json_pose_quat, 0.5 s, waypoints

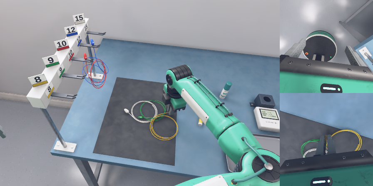R 369 -685 31, 1 0 -100, -99 16 -1, 6. L 500 -25 120, 0 0 -100, 0 -100 0, 110. Camera 0 -321 733, 56 -32 -76, -47 -88 2
{"right": {"position": [0.369, -0.685, 0.031], "rotation": [0.002, -0.647, 0.762, -0.003], "gripper": 0.006}, "left": {"position": [0.500, -0.025, 0.120], "rotation": [0.001, -1.000, 0.000, 0.001], "gripper": 0.110}}

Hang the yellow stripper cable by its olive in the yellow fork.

{"right": {"position": [0.370, -0.656, 0.113], "rotation": [0.010, -0.831, 0.556, -0.003], "gripper": 0.000}, "left": {"rotation": [0.000, -1.000, 0.000, 0.001]}}
